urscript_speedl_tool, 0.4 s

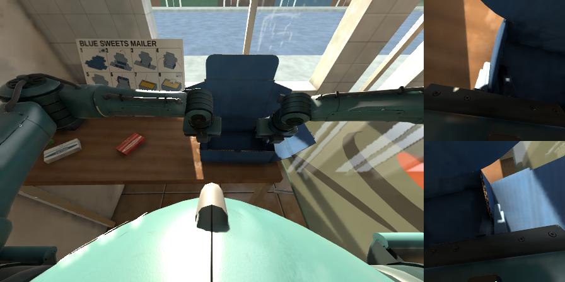R 195 390 356, 0 92 40, 100 0 0, 2. L -27 383 351, 1 93 37, 100 0 -2, 18. Base. Head 0 49. Camera 415, 0 75 66, 100 0 0

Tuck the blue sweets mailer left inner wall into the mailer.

speedl(in_tool([0.000, 0.000, 0.000, 0.00, 0.00, 0.00]), a=5) # right
rq_move(247) # right
speedl(in_tool([0.000, -0.005, 0.003, 0.01, 0.00, 0.01]), a=5) # left
rq_move(255) # left
set_base([0.000, 0.000, 0.000])
set_head([0.00, 0.00])
